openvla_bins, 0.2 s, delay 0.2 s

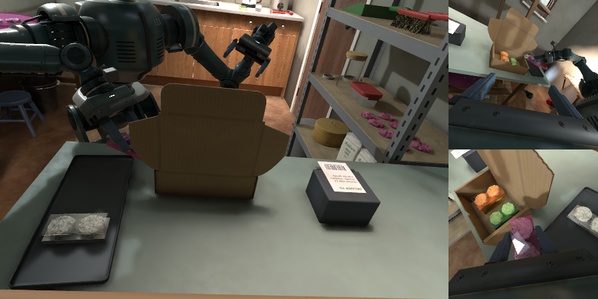R -209 -20 638, 51 84 18, -45 44 -78, 49. L 59 -277 886, -43 68 -59, -85 -53 1, 110. Base. Camera 463, 11 -83 -55

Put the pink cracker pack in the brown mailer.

144 126 131 124 151 142 111 128 128 128 128 128 128 255 128 128 128
